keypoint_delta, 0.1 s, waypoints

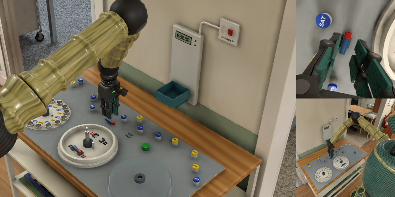R -141 1169 1541, 0 100 0, -71 0 -71, 27. Base. Camera 1243, 1 58 81, 100 -2 0

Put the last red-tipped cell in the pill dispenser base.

R499503500509501488491501513 B500500499
